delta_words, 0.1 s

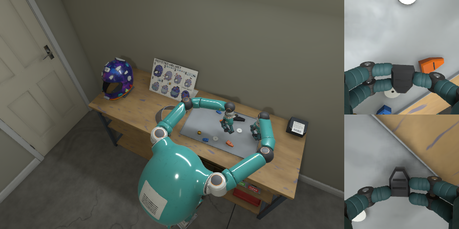R 555 1375 850, 0 100 0, 32 0 -95, 22, tips 0 -22 130, 12 17 131, -12 17 131. L 349 1337 880, 6 99 -15, 42 -16 -89, 22, tips 0 21 129, 12 -18 130, -12 -18 130. Base. Camera 2211, -4 79 62, 100 5 0

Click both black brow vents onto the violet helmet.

R left 7 up 12 away 6 tipaway 0 close 15t500507497i500496499m500495498 L left 38 up 32 away 14 tipnear 8 ccw 21 tipleft 3 close 14t500487494i500510496m500510495 B500500500
